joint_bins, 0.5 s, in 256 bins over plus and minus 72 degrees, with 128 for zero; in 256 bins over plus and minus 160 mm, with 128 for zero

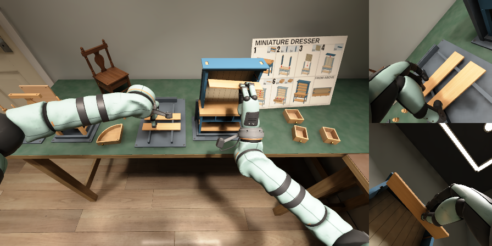R joints 27 34 -31 117 72 57 -91, 551 -170 249, 100 0 9, -9 1 100, 0, tips 13 34 104, 17 47 105, 4 46 105. L joints 82 47 -73 97 69 -84 99, 599 104 67, 0 0 -100, -100 0 0, 30, tips 13 -10 91, 13 -69 91, 5 -37 62. Torso joints 187. Base. Camera 182 -1 522, 66 -1 -75, -1 -100 0

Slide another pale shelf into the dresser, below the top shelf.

129 130 128 128 132 123 123 0 128 128 128 128 128 128 128 128 128 125 126 127 126 124 131 128 97 128 128 128 128 128 128 128 128 128 128 128 128 128
